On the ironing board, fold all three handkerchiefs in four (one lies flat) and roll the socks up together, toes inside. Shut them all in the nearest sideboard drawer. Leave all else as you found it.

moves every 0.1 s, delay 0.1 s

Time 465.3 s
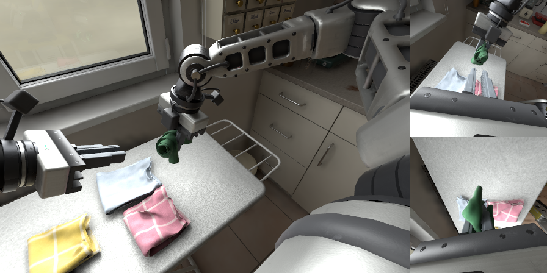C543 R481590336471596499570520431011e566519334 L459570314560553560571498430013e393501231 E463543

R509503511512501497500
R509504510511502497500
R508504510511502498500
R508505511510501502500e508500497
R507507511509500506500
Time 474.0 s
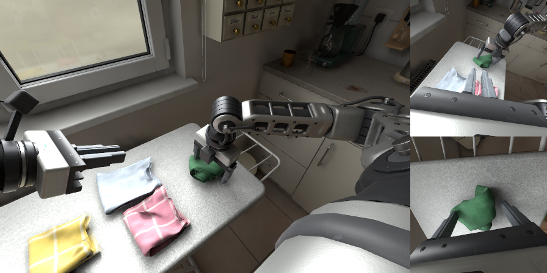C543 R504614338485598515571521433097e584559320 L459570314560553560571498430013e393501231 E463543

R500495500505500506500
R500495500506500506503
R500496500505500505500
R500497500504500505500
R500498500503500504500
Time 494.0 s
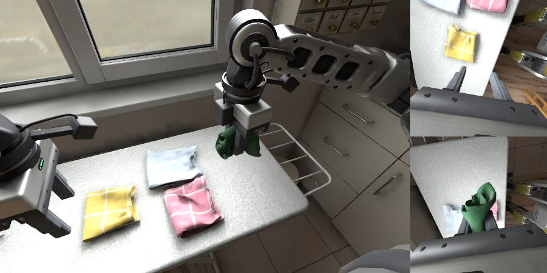C545 R522577320501600500538499407022e591540311 L447577289500600500529500404055e414472250 E483544

E569505
hold
hold
hold
hold
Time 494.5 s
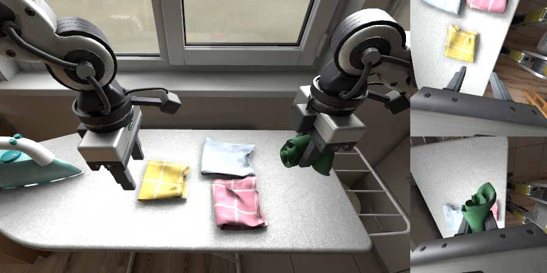C546 R548577309500600499508499400022e611540280 L467577302500600500500500400055e423472274 E500546

hold
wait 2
B494500500
B481500500
B465500500
B453500500
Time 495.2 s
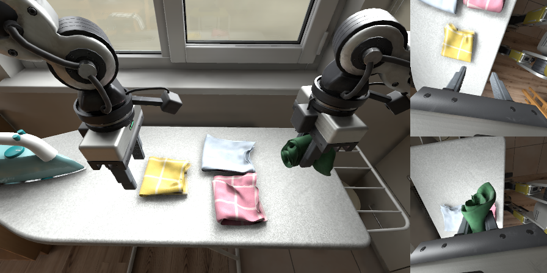C546 R548577309500600499508499400022e611539281 L468577302500600499499499400055e423472276 E500546

B447500500
B448500500
B456500500
B470500500
B487500499
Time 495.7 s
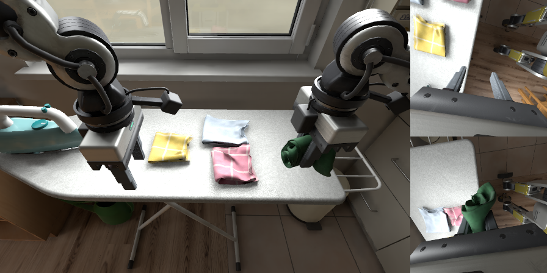C546 R548577309500600500508500400022e611540283 L468577302500600500499500400055e423472277 E500546

B498500496
B502500491
B502500484
B500500476
L501500500 B499500468
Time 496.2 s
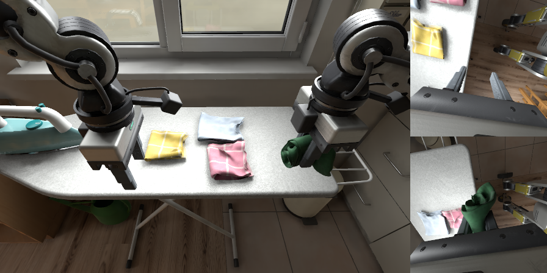C546 R548577309500600500508500400022e611540281 L468577302500600500499500400055e423472274 E500546

R501500500 B499500461
B500500455
B500500450
B500500444
R500500499 B500500438
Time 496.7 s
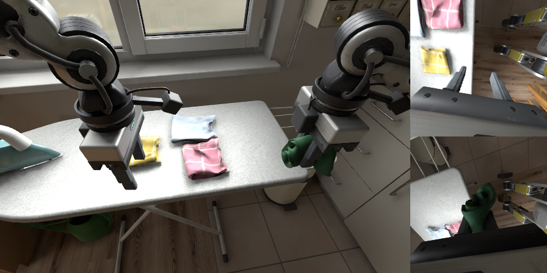C546 R548577309500600500508499400022e610540282 L468577302500600500499500400055e423472273 E500546

R501500499500501500500 L501500500 B500500433
B500500429
B500500425
B500500422
B500500419
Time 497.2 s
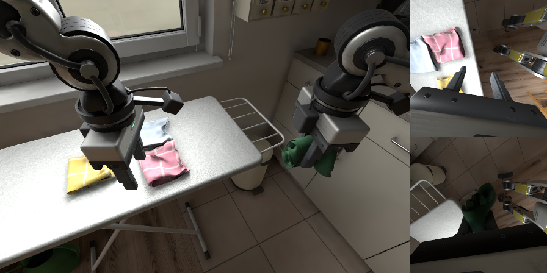C546 R548577309500600500507500400022e610540283 L468577302500600500499500400055e422472273 E500546

B500500417
B500500416
B500500415
B500500415
B500500416
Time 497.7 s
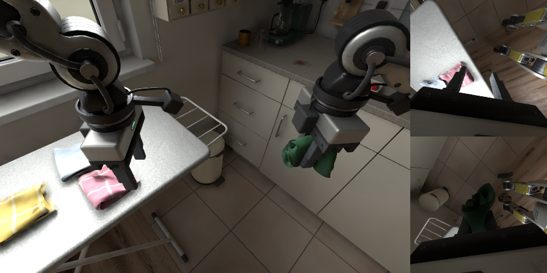C546 R548577309500600500507500400022e609540283 L468577302500600500499500400055e422472272 E500546

B500500417
B500500419
B500500421
B500500425
B500500428
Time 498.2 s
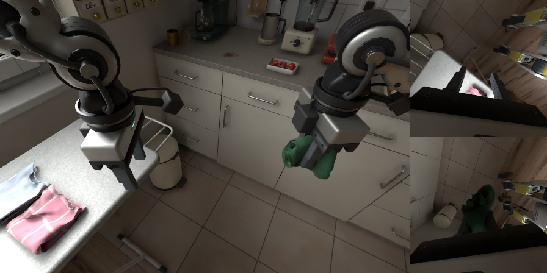C546 R548577309500600500507500400022e610540283 L468577302500600500499500400055e422472273 E500546

B500500433
B500500437
B500500443
B500500449
R499500500 B500500455
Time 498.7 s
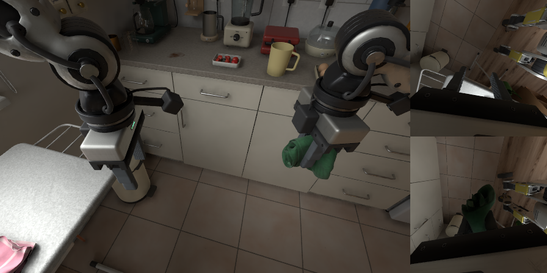C546 R548577309500600500507500400022e610540282 L468577302500600500499500400055e423472273 E500546

B500500461
L499500500 B500500467
B500500475
B500500482
R499500501 B500500489
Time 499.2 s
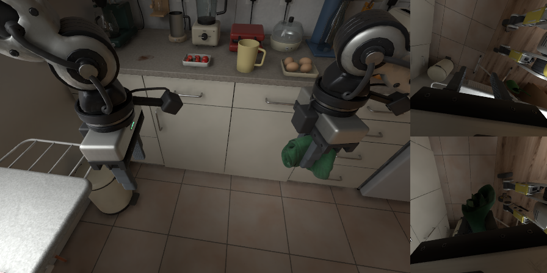C546 R548577309500600500507500400022e611540281 L468577302500600500499500400055e423472274 E500546

hold
B497500500
B493500501
B489500500
B485500500
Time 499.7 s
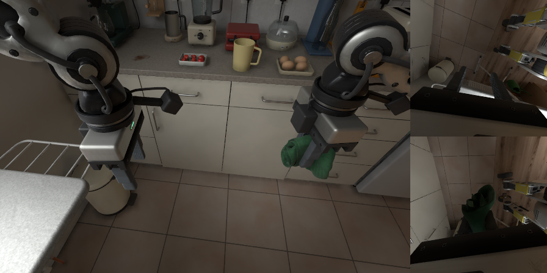C546 R548577309500600499507499400022e611540281 L468577302500600500499500400055e424472275 E500546

B480500500
B476500500
B473500499
B469500500
B465500500
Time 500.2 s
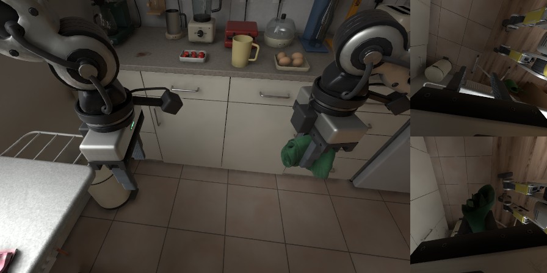C546 R548577309500600499507499400022e611540282 L468577302500600500499500400055e424472276 E500546

B461500500
B457500499
B454500500
B451500500
B447500500
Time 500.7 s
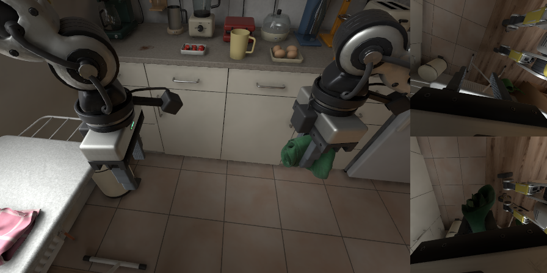C546 R548577309500600499507499400022e611540283 L468577302500600500499500400055e424472277 E500546

B444500499
B442500500
B439500500
B436500500
B434500499
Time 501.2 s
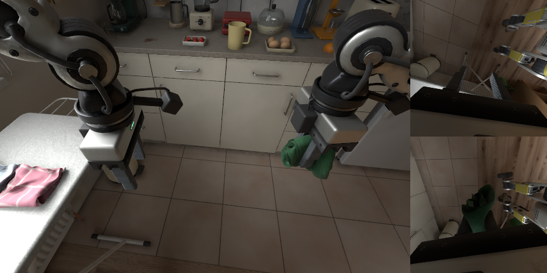C546 R548577309500600499507499400022e611540283 L468577302500600500499500400055e424472278 E500546

B432500499
B431500500
B429500500
B427500500
B426500499
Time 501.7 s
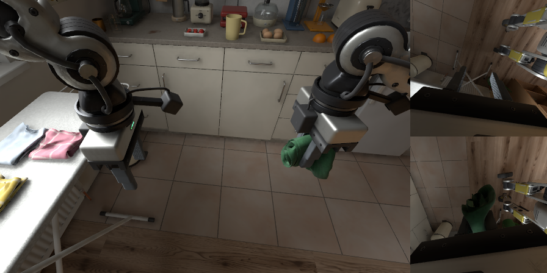C546 R548577309500600499507499400022e611540284 L468577302500600500499500400055e424472279 E500546

B425500500
B424500500
B424500500
B424500499
B423500499
